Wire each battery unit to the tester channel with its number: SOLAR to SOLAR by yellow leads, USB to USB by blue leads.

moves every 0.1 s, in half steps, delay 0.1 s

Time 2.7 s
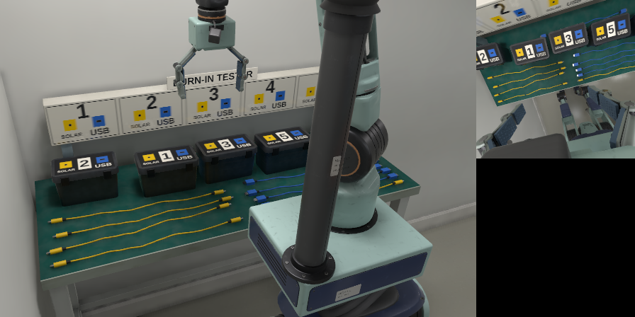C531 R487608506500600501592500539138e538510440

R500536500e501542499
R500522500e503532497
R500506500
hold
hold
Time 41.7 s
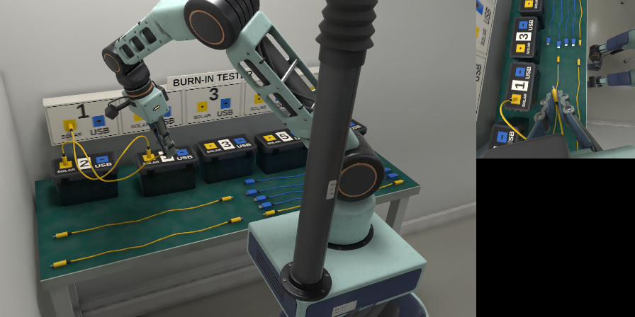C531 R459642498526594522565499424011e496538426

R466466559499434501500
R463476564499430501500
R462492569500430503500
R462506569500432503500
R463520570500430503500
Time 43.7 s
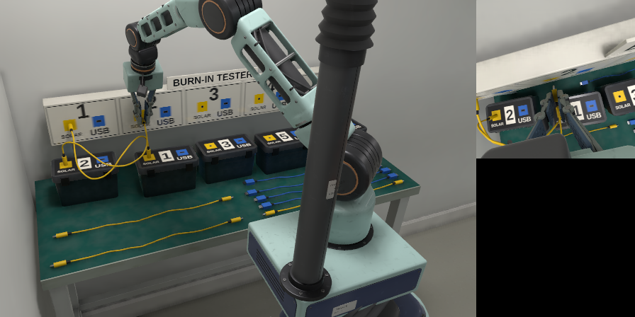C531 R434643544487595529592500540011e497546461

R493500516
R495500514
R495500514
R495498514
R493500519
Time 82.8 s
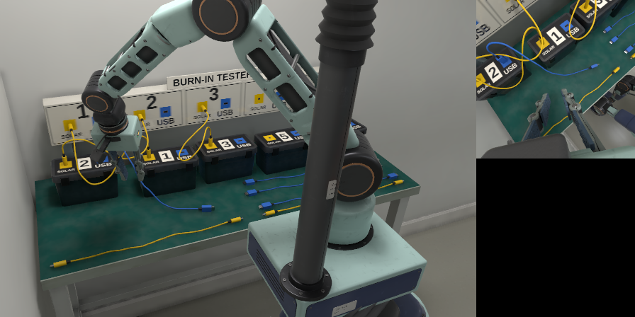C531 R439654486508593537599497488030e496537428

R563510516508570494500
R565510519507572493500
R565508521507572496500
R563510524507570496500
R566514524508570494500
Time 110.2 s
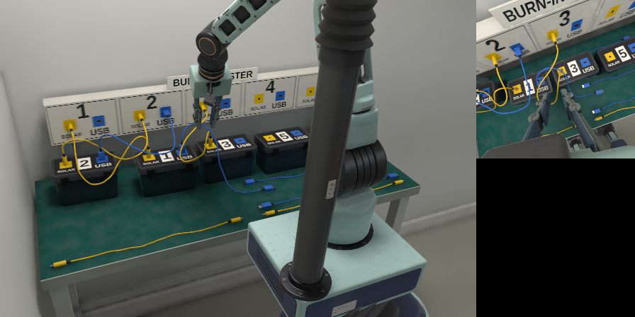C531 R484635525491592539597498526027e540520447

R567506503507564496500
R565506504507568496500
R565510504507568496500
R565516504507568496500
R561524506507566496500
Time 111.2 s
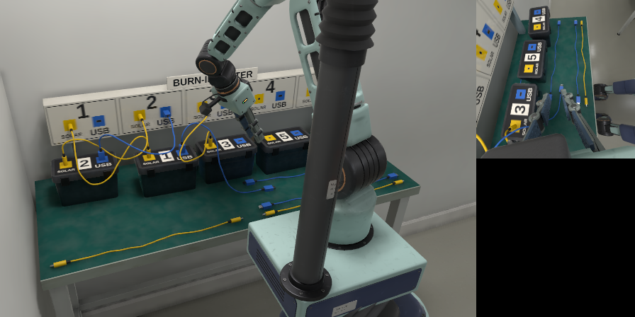C531 R516647528542586528558498419027e527527458

R507600504504542499500
R509614503503520500500e453564563
R514608503e466560553
R520600508
R520574508
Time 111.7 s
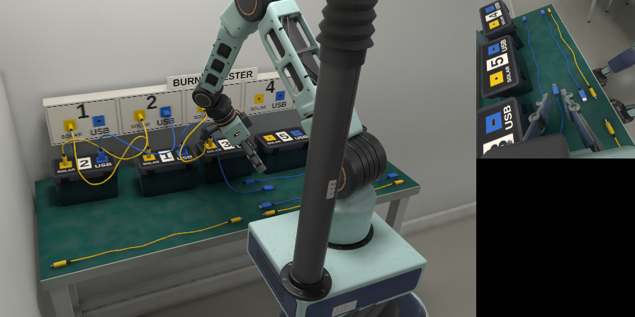C531 R520673529551585515528500404027e512544475

R519552507
R511526505
hold
hold
R499498499500500500500
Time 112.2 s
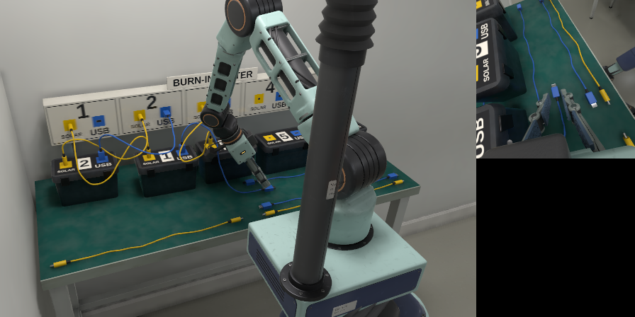C531 R524686531551585515529500404027e509551480

hold
R500500500
R501502501
R504508501
R507516504
R510522504
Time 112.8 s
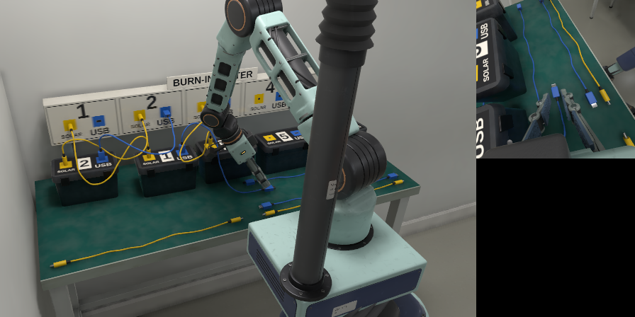C531 R524686531551585515529500404027e509551481

R511524505501500499500
R511520503
R507514501
R503508500
hold
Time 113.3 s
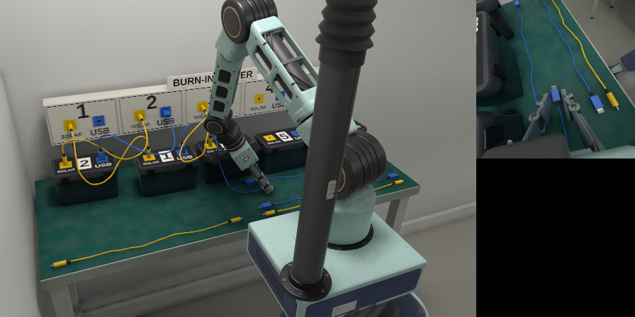C531 R526691532551584516529500404027e507555483

hold
R500504500499500501490
R500504500499500501490
R501504499500500500475
hold
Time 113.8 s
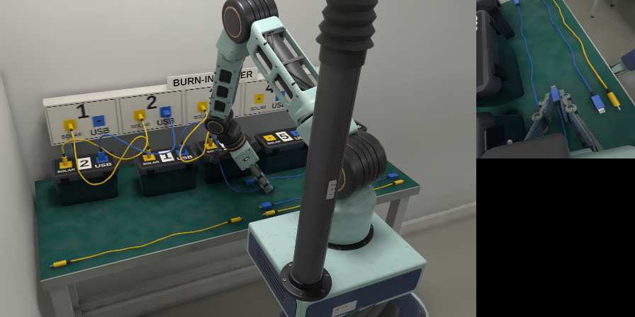C531 R526691533551585516529501404018e507555483

R503504497499500499500
hold
hold
hold
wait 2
R500474494
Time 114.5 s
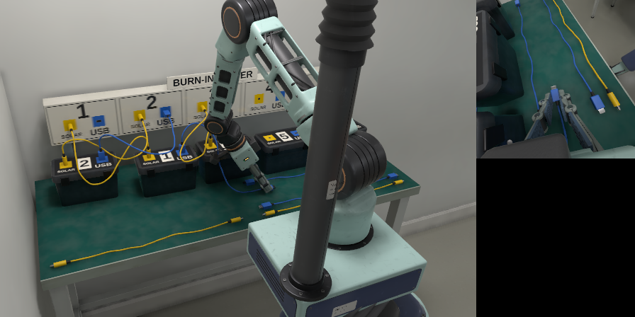C531 R526691533551585516529501404017e507555483

R498440493
R496406493e542434465
R496392493
R496380493500500500500
R490376490499496499500
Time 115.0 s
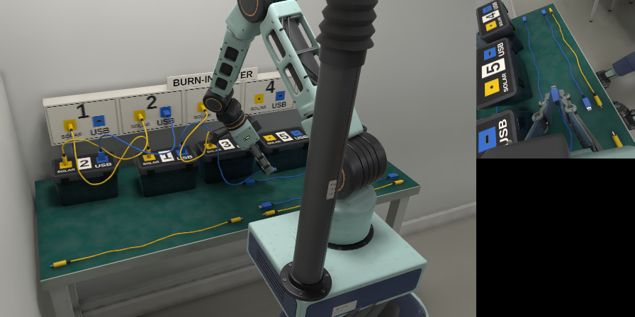C531 R526670531550585516529501404017e515543476

R479380485499486499500
R460386484499474499500
R439396480499462499500
R420414476499454499500
R402438472500452497500
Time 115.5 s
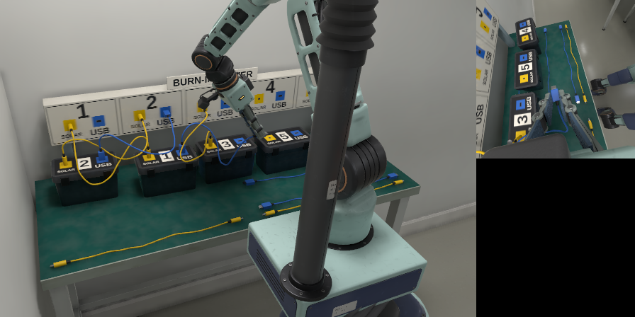C531 R515640526545585527550500414017e527526457

R386456471500450500500
R379476472500448500500
R375484474499446501500
R375492477499448501500
R377496481499448501500
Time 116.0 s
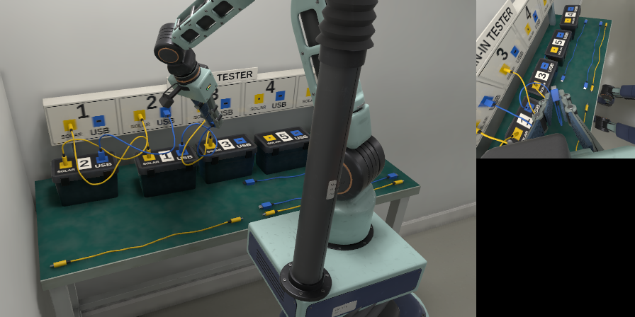C531 R484630518528585545585500447017e527523447

R372500485499446501500
R375502491500448503500
R374506498500448503500e471518522
R373512502500446503500
R374518512499446501500
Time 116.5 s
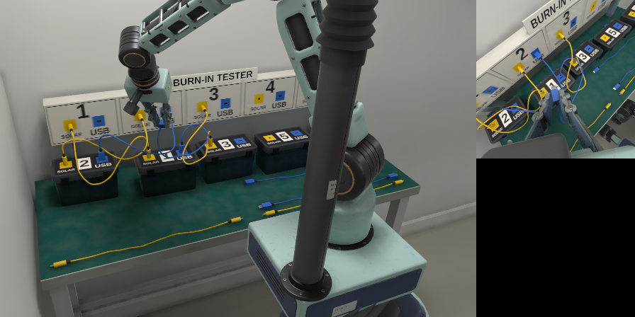C531 R453630514506585552599499489017e519527449

R373520516499446501500
R376524525500452503500
R386528532500460503500
R407532538500474503500
R430532544500486503500
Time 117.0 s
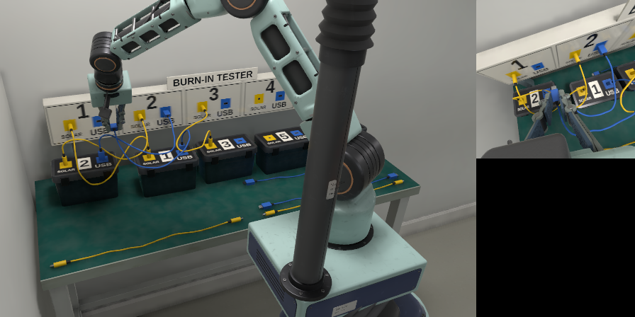C531 R417637520483586549594499535017e506538460

R457528542
R481522534
R493512521
R499504507501500501500
hold
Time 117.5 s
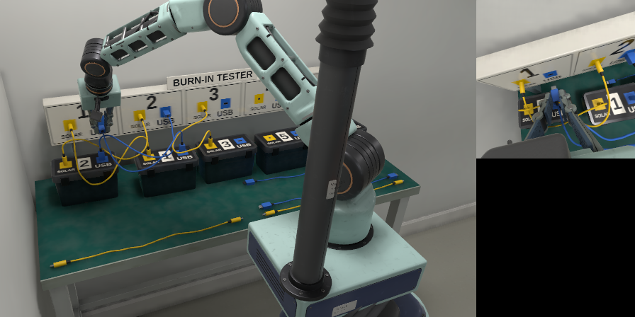C531 R409642528480585548592500539017e499548467

hold
R497500511501500499500
R492500523
R489500526500500497500
R491500524
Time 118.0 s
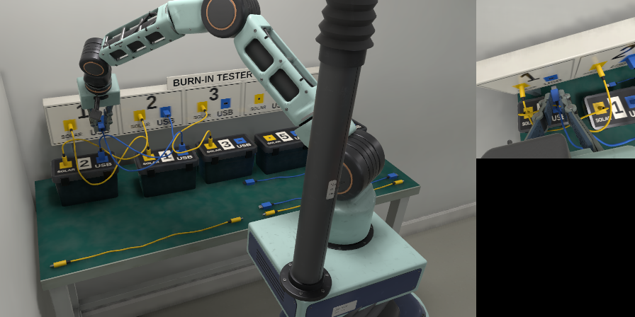C531 R407642531480585549592499539017e498550467

R492500520
R493500516501500501500
R495500514
R495498514
R495500514
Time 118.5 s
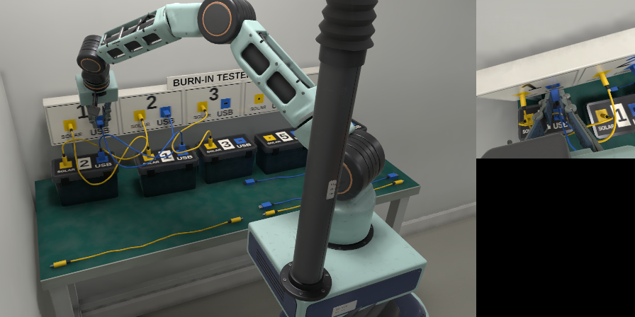C531 R405642535480585549592499539017e496553470

R495500517
R492500523
R491500530
R488500536
R488500538
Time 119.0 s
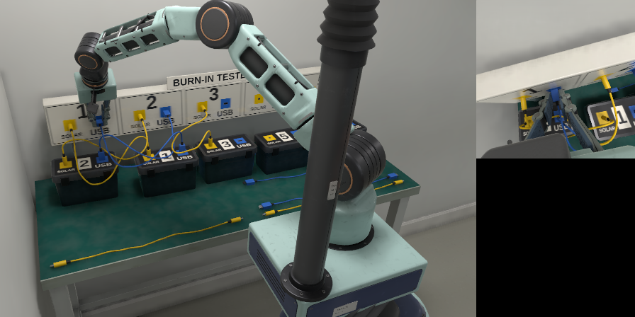C531 R404642537481586548592498539017e495556472

R487500540
R488500536
R493502521
R499502507e511482497
R501500501e511484497
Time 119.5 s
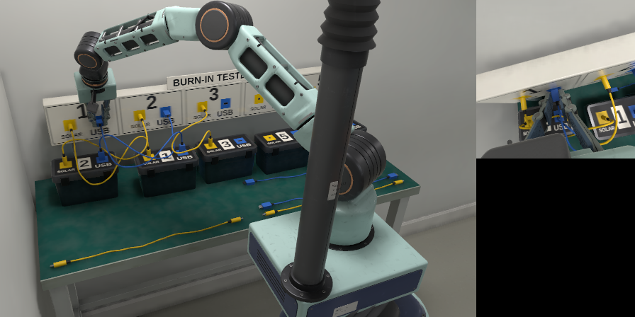C531 R404642537481586548592498539017e494557472

R504500499
hold
hold
R504500499500500500513
hold
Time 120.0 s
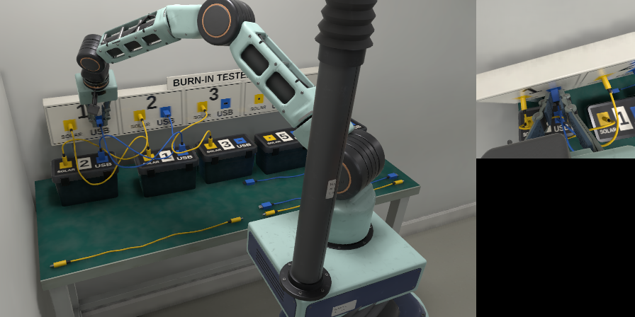C531 R405642537480585549592499539017e496555472

hold
hold
R499494496
R505470483
R514442466
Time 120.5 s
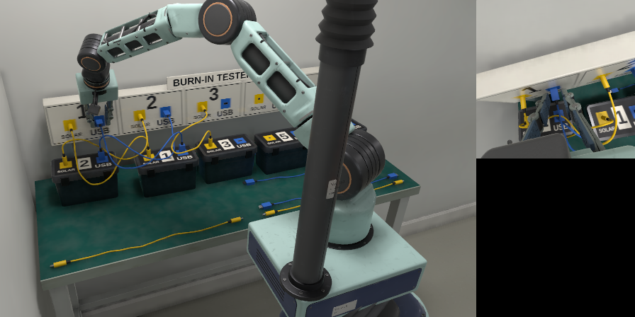C531 R405641536480585549592499539030e496554471

R527416454
R542406454
R569412469500496497500
R595430491498490493485
R609458516497482492500
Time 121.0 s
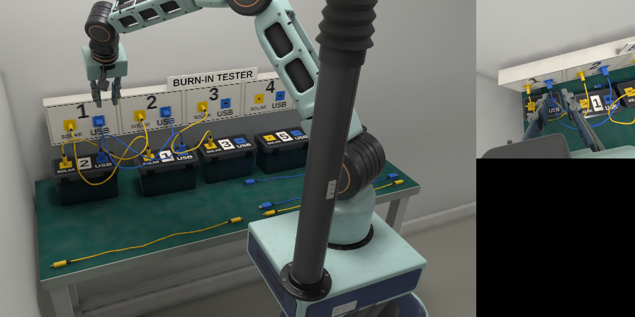C531 R418619526479585549591498542030e509538463

R617482535497476489500
R621500547495468485500
R616508553495464485500
R617512557497464483500
R614512555497464483500e567494520
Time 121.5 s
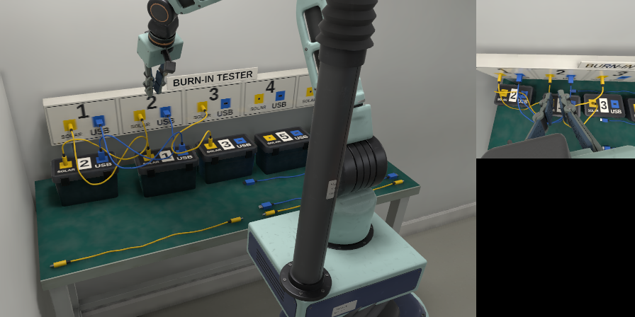C531 R449617537477588541576489564015e532527462

R616512553497464483500e566500524
R617512557497464483500
R616512556497462483500
R614512555498462484500
R616512556498462484500
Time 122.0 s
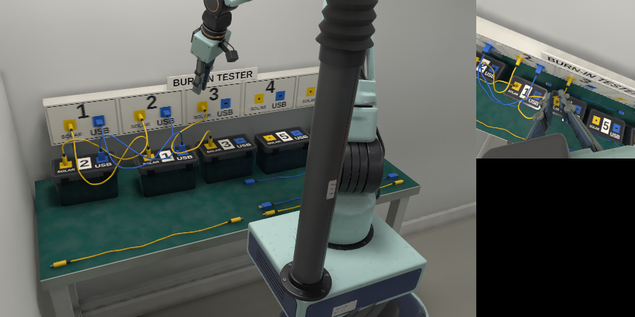C531 R480620552479592532547482586015e548527467

R611512555497464486500
R613514553497464483500
R614514555498462484500
R613512556498462484500e553536540
R616512556498462484500e552540541
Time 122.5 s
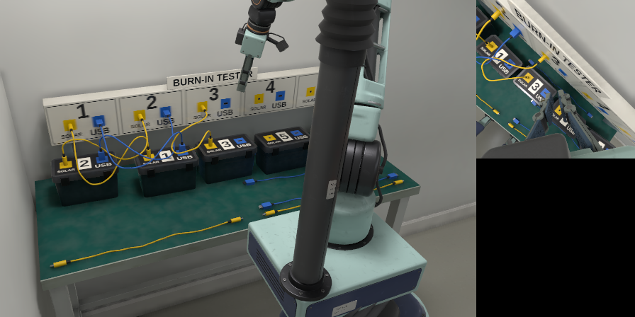C531 R510623567482596523513479597015e563532477

R616512556500462483500e545542540
R613514553500464483500e537542539
R613516553498464484500
R613518556498466484500
R607530556500472486500
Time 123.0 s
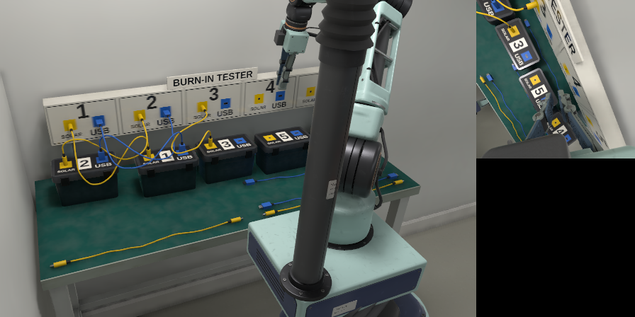C531 R542627583490598516476482595015e575544488

R600544555501478490500
R584568551500488494500
R563586544500496497500
R532594531
R509584520
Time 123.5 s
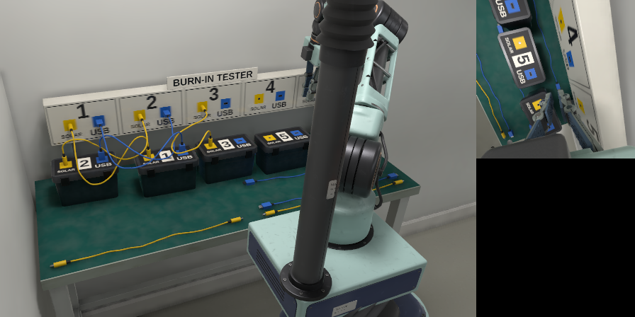C531 R564644596493599513462485591015e581562500

R497564511
R496542507
R497522503
hold
hold
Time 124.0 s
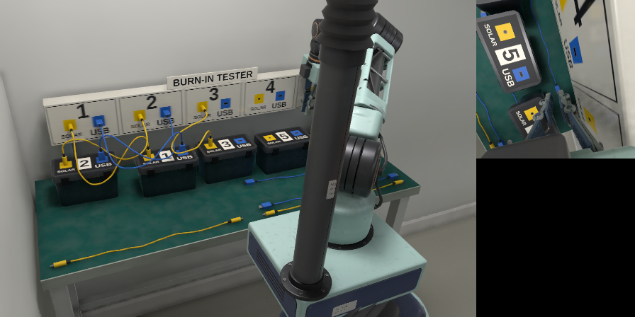C531 R564656598494599514462485591015e581569504

hold
R501518499504500501500
R501538499509500503500e524502492
R501554504
R496564510
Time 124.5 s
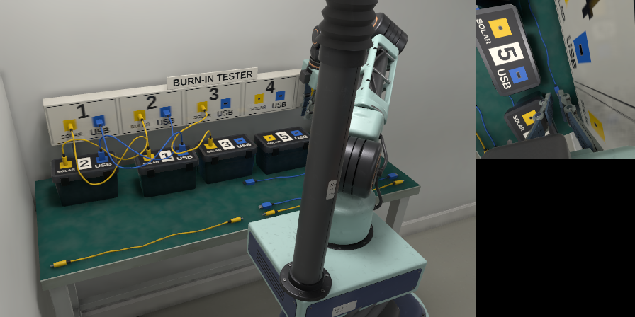C531 R564662598493598517462481591015e583569503

R492574514
R495574514
R496570513
R496564513
R496554510
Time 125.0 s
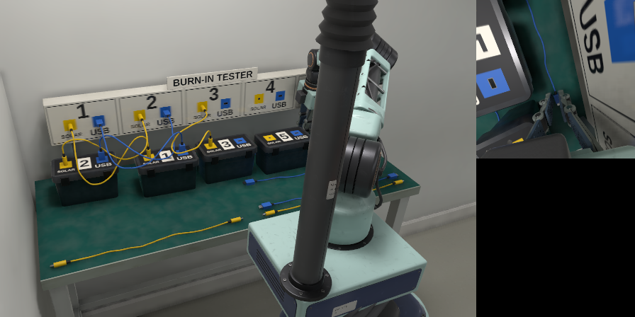C531 R563681602493598517462481591015e582581508

R497542509
R497532506
R497526503
R500516503
R500510503
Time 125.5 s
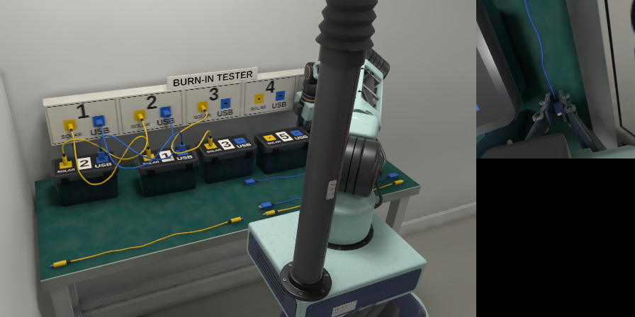C531 R562691604493598517462481591015e580589511

hold
hold
R500504500500500500485
hold
hold
hold
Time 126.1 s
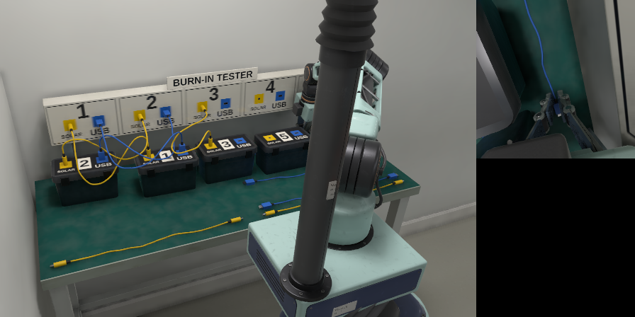C531 R562692604493598517462481591007e579590511

hold
hold
hold
hold
R501470496
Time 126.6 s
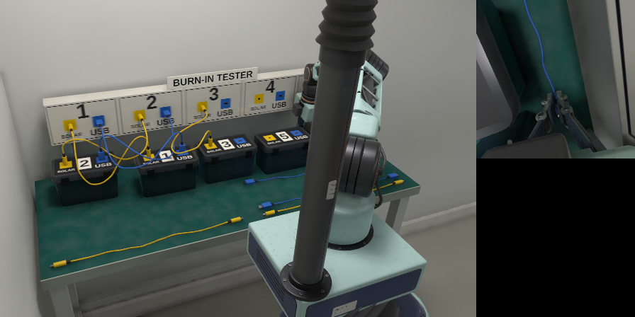C531 R562692604493598518462481590006e579590511

R504440490
R507422487
R505420486
R504420487e512452479
R504418490e511458480
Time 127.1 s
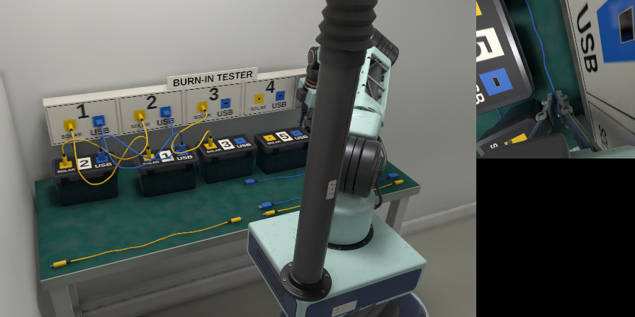C531 R563675601493598518462481590006e582579507

R504418493
R504418493
R501420493
R501418496
R501418499503500500500
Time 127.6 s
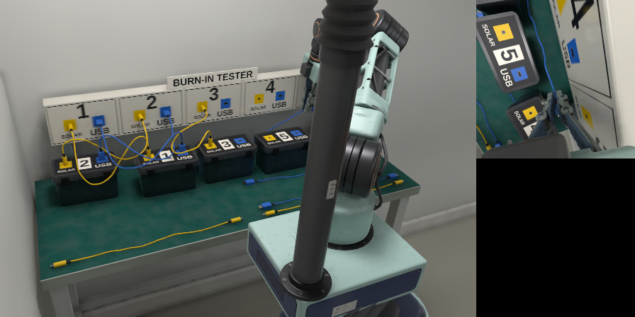C531 R564655599493598518462481590006e583567502

R501420499
R501420499503500503500
R500418500503500503500
R501420501504500501500
R499420501506500503500
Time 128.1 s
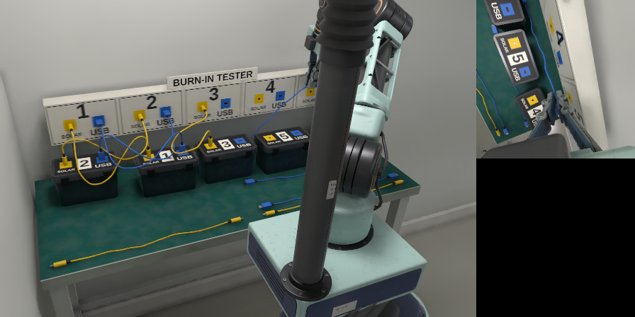C531 R564630599492597521462478590006e582559497

R499420501506500503500
R500418503507500504500
R499420501509500503500
R501420501509500503500
R499420501510500504500
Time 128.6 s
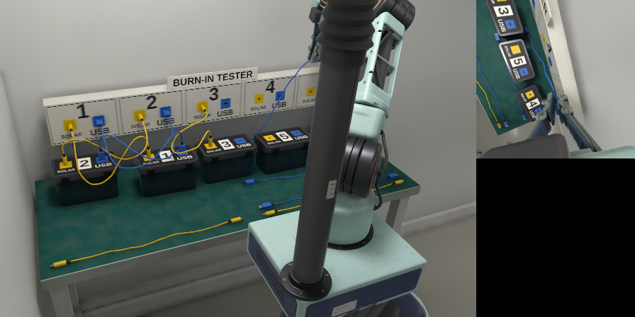C531 R564608599489596527463470588006e580552493

R499420501510500504500e501488490
R500418500510500504500e499490496
R501420501507500504500e489494497
R500418500509500503500
R500420497509500503500
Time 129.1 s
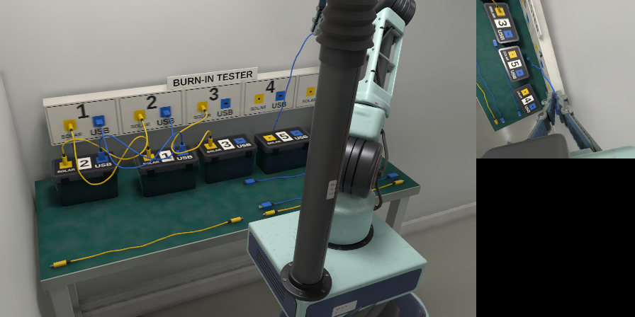C531 R564586599485592535464462585006e578549491

R504420493510500504500
R505420489509500506500
R510424479507500504500
R512428467507500501500
R520436453509500503500
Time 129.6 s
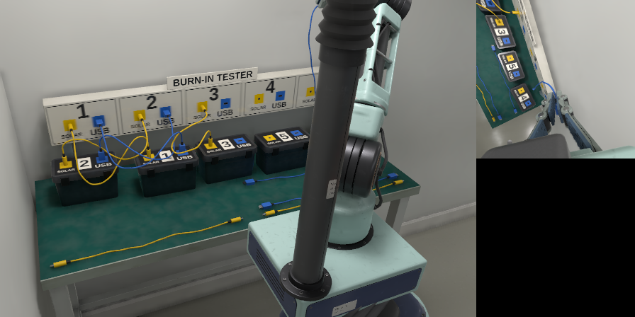C531 R566565595482589543466454582006e575546489

R524448443507500504500
R528464433507498504500
R527480426506498503500
R521492420506500503500e521450389
R511498416504500504500
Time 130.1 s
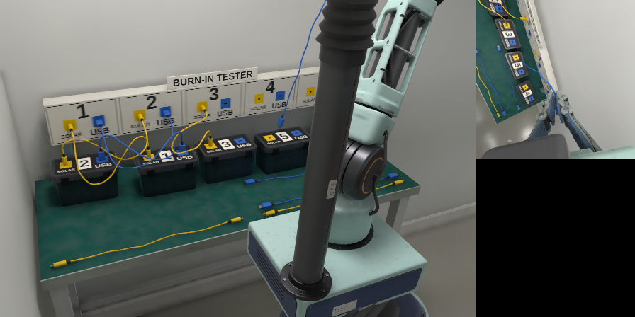C531 R573554578480585549467447578006e583531467

R494504419503500503500
R480506423503500503500
R466510431503500503500
R459514439501500501500e377466434
R454518447501500501500e335478466
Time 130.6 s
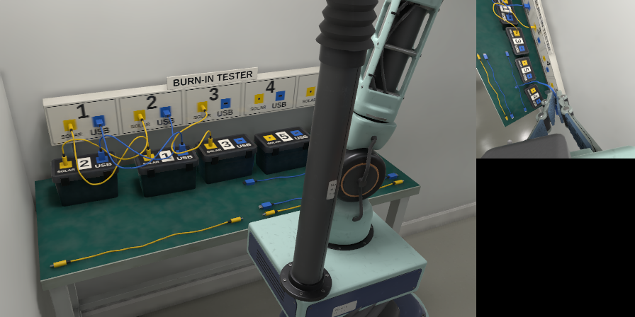C531 R568556558478582553468443576006e574519438

R448518456e334496485
R441514460501500501500
R436514460501500501500
R430514457501498501500
R430514460501500501500e415524468
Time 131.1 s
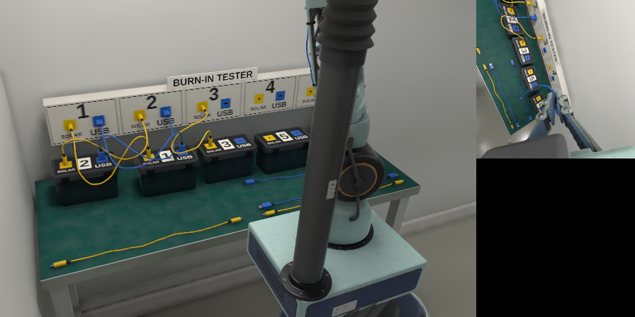C531 R553561546477580555469441574006e534519430

R433516460501500501500e422526466
R431518462e433528463
R430518460e438530460
R431518462e444530460
R430518460e450532457
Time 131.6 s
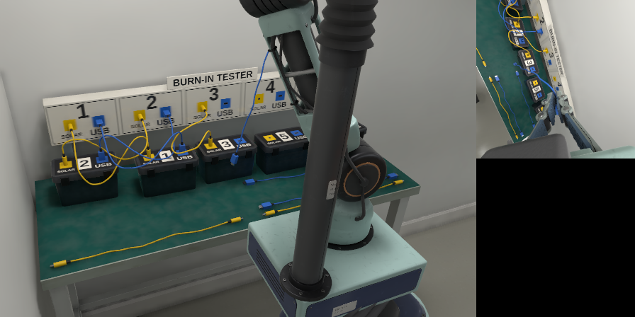C531 R534565535477579556469439573006e513526420

R429518459e454534456
R430518460e458536457
R430518463497500500500e461536460
R431518464e465536461
R431518462497498500500e468536461
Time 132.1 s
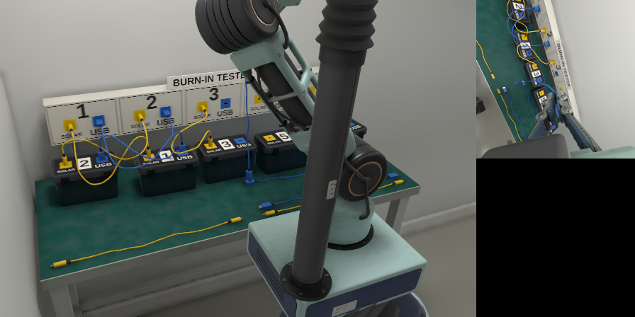C531 R515570524477580556469440574006e501536408

R431516462496498499500e472536462
R430516460496500499500e477536464
R429518462496500499500e478538465
R431518462496500499500e481536468
R446514470e487526476
